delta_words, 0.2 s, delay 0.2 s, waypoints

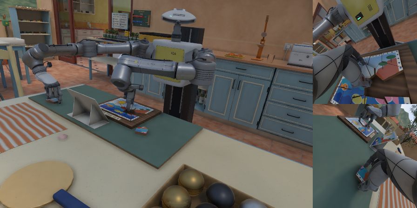R -511 417 989, 2 100 -1, 88 -2 -48, 41, tips 12 11 134, 16 90 136, 7 47 80, -11 43 71. L -99 403 949, 2 99 15, -9 15 -98, 34, tips 12 -12 134, 16 -77 135, 7 -48 70, -11 -46 62. Base. Camera 444, 3 37 93, 100 -8 0

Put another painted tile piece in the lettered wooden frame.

R right 0 tipright 1 close 8t501504500i500496500m500500500r500500500 L down 2 cw 1 open 1t500501499i500499500m500500499r500500500 B500500500
